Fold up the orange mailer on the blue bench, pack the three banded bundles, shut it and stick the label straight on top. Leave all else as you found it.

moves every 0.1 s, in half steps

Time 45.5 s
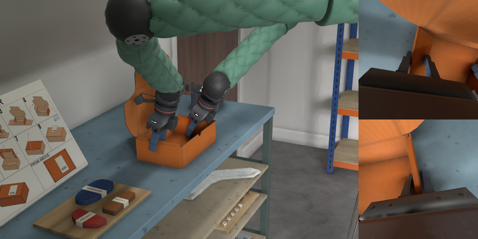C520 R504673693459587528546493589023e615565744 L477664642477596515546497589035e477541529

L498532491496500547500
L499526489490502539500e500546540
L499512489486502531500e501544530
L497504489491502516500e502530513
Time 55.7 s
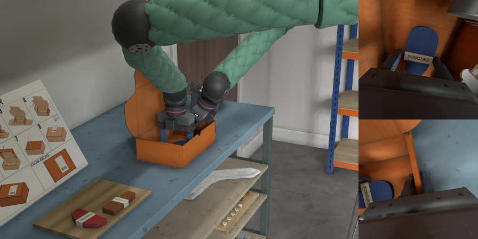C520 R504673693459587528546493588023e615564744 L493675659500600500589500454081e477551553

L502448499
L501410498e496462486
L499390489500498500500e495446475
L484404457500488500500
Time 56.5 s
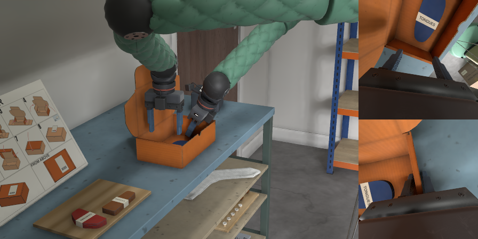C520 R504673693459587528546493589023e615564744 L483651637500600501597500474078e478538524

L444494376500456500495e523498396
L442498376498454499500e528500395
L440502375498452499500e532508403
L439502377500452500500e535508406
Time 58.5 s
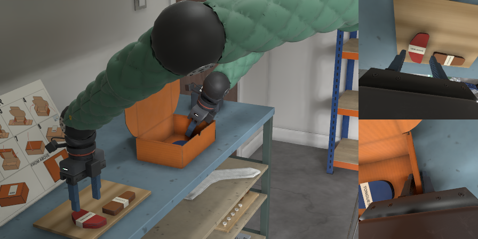C520 R504673693459587528546493588023e616564744 L437661549500600500557500582062e504540463

L497544495500500500505e471504539
L497552495
L501544496500500500460
L502528499500500500460
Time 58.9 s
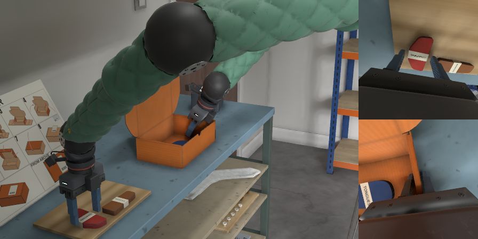C520 R504673693459587528546493588023e616564744 L436671549500600500557500582067e501541468

L502510499499500502460
L502498501501500502460
L504496499500500500490
L504496499500500500490
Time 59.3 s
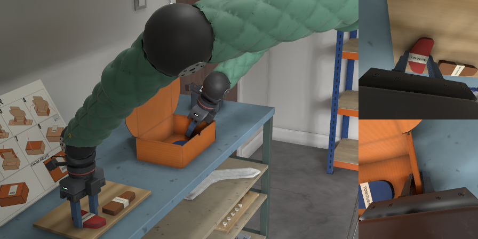C520 R504673693459587528546493588023e616564744 L436673548500600500557500582045e500541469

L502496501500500500490
L502496501500500500490
hold
hold
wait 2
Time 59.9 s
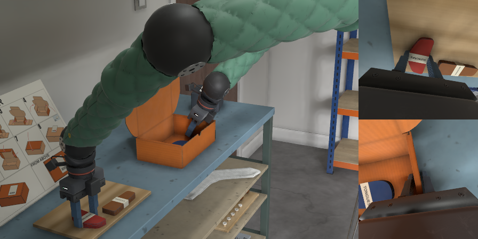C520 R504673693459587528546493588023e616564744 L436673548500600500557500582045e500541469

L502474499
L505450504500502500500
L518434529500512500500
L532432560500524500500
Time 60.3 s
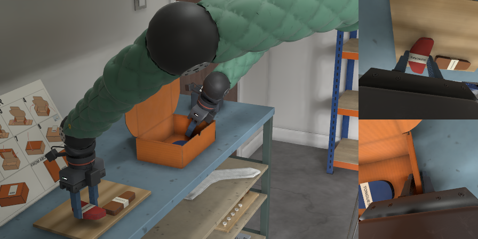C520 R504673693459587528546493588023e616564744 L437665550500600500560500580045e502540466

L549450594500538500500
L561468617500546500500e459494559
L570478626500548500500e450492577
L567476623500548500500
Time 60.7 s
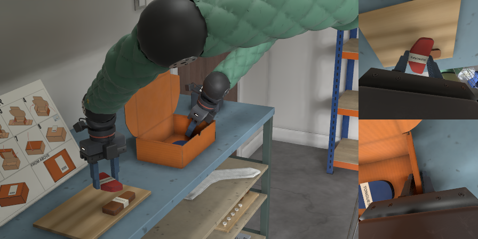C520 R504673693459587528546493588023e616564744 L449658573500600500581500559045e497538474

L569476623500548500500
L571476624500548500500
L572478622500546500500e451496598
L570478621500546500500
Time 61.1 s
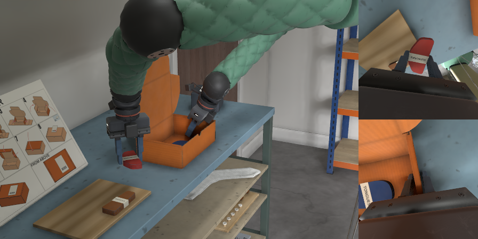C520 R504673693459587528546493588023e616565744 L461654595500600500595501531045e488537490

L569478623500546500500
L570480626500546500500e460500619
L569486623501544498500e464500627
L569490625501546498500e468502632
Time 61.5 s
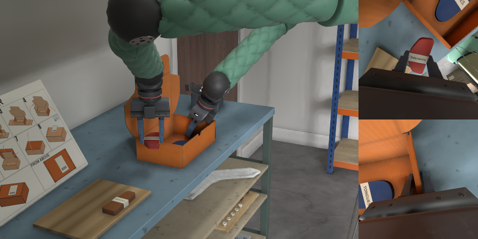C520 R504673693459587528546493588023e615564744 L477650624500600500600500495045e480536512

L565494624500546500500e474506632
L560498625502544501500e482510637
L556510617502540501500e488516634
L550530603500536500500
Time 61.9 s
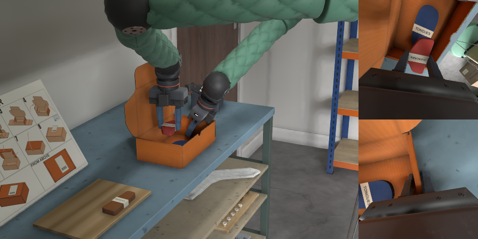C520 R504673693459587528546493588023e615564744 L489651650500600500593500463045e476537539

L531564564500522500500
L513588525e505558560
L502582501e505552531
L501556496502500501518e505540525
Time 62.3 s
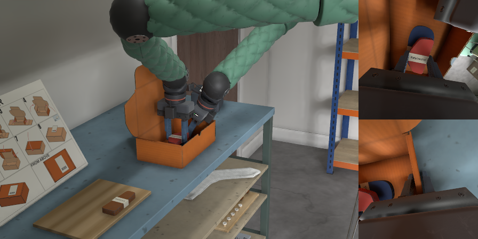C520 R504673693459587528546493588023e615564744 L493667659500600500589499454045e477546551

L503530497e503522518
Le502514513
L502498501
hold
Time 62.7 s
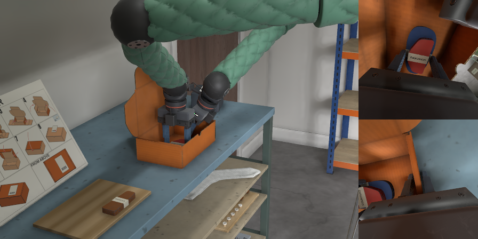C520 R504673693459587528546493588023e615564744 L493671659500600500589500454063e477548553

hold
hold
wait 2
L502476501
L502450499
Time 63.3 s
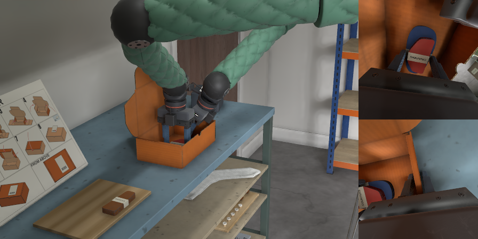C520 R504673693459587528546493588023e615564744 L493671659500600500589500454063e477548552

L500418494e496464484
L496402480e496450472
L480420442
L465456402500502500500
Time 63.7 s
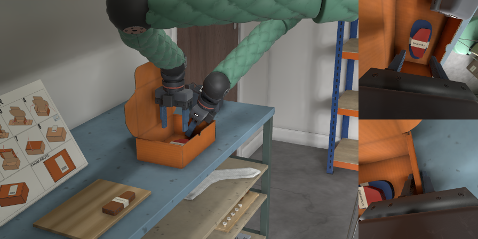C520 R504673693459587528546493589023e615564744 L490653653500600500589500454063e476538542

L456482378e509492388
L451490372e515492390
L453496373e520496393
L454498375498502501500
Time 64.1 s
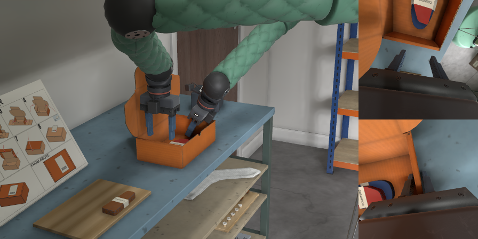C520 R504673693459587528546493589023e615564744 L480651628500600501588500453063e480535515

L451502372
L450504374500502500497
L452506375500502500500e537504405
L450506374e538502415
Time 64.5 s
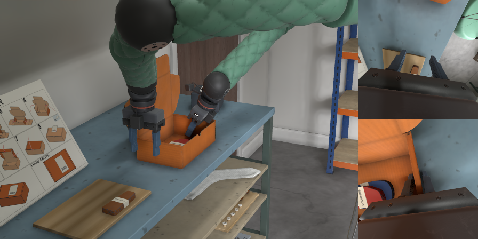C520 R504673693459587528546493589023e615564744 L470652601500600501588500452060e488536491

L448504375e542504417
L449506378500502500500e542506425
L458516397
L471526424
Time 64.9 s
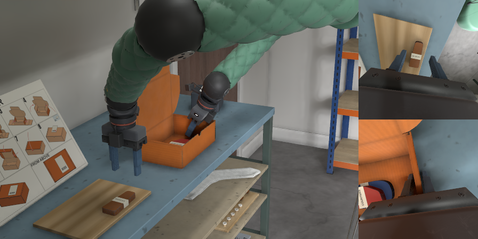C520 R504673693459587528546493589023e616564744 L460654578500600501587500451060e498537472

L484534457e502520499
L496532486e491522516
L502520501
hold
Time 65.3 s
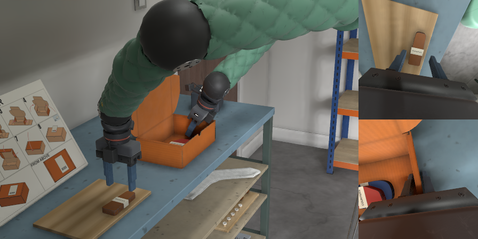C520 R504673693459587528546493589023e616564744 L457661570500600500587500451060e499540471

hold
hold
L501520498
L497544497
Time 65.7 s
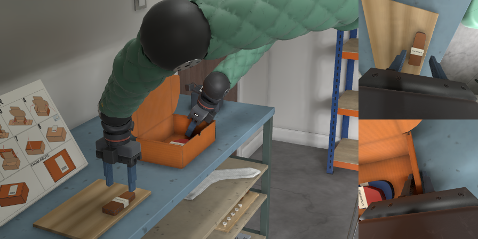C520 R504673693459587528546493588023e615564744 L456663570500600501587500451060e499540471

L497554497
L499546498499500502460
L502528501499500502460
L502512499500500500460
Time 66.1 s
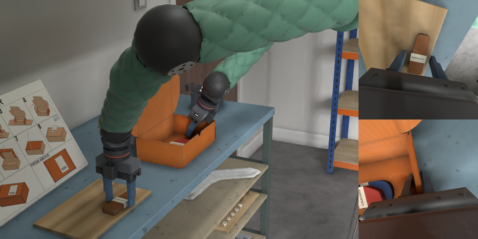C520 R504673693459587528546493589023e616564744 L456673570500600500587500451054e496543475

L502500499500500500460
L504496499500500500463
hold
hold
hold
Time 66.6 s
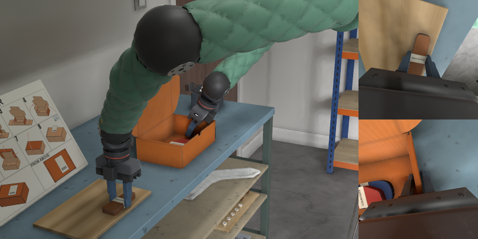C520 R504673693459587528546493588023e615564744 L456673570500600500587500451036e496543475

hold
L502474501
L505452506
L515434527e493482508
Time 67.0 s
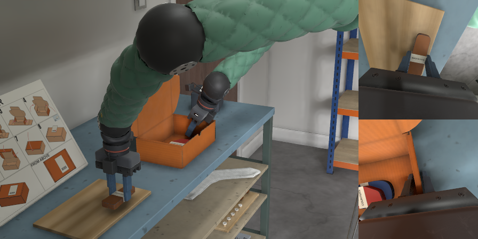C520 R504673693459587528546493588023e616564744 L456669570500600500587500451036e497542473

L528432559
L539444593
L550460618498498499500
L555468628e449502599
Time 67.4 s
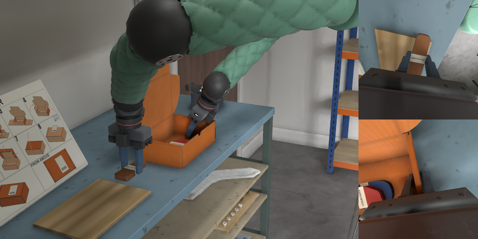C520 R504673693459587528546493588023e615565744 L464657591500600500588500452036e492539482

L559468631500498500500e450496604
L558470624e454500609
L560470627e457504614
L556472624e461502620
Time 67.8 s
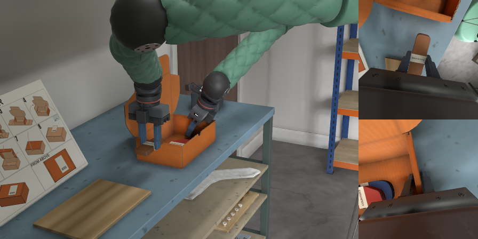C520 R504673693459587528546493588023e615564744 L476652618500600500588500452036e483539502

L558482626500498500500e465508629
L555486628e471508631
L555494628502498501500e477512637
L555502628e484518635
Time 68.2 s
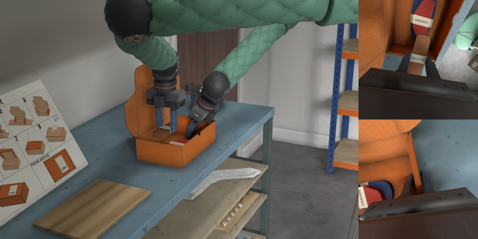C520 R504673693459587528546493588023e615564744 L487650645500600500589500454036e477539528

L551516616e492524631
L536552576e499540600
L517580539500498500500e503552566
L504576507e505550539
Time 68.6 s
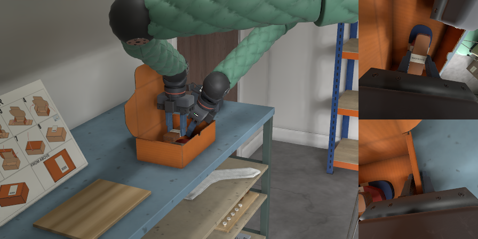C520 R504673693459587528546493588023e615564744 L493660659500600499589500454036e477546547

L502550499502500501515e505538526
L502524499e503522518
L502508501
hold
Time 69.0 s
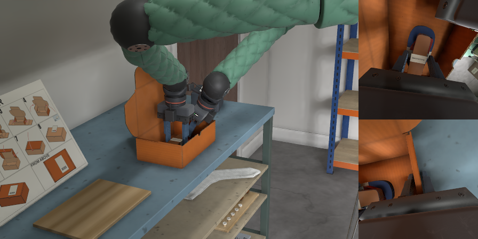C520 R504673693459587528546493588023e615564744 L492667659500600500589500454051e477549550

hold
hold
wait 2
L502476499
L502450499
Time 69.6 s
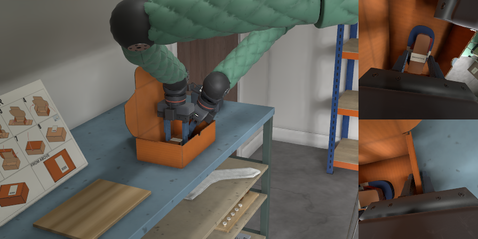C520 R504673693459587528546493588023e615564744 L492665659500600500589500454051e477549549

L503410497503496505500
L507384492507490512505e496448472
L507368485514482521500e497438453
L506364479520476529508e500440444
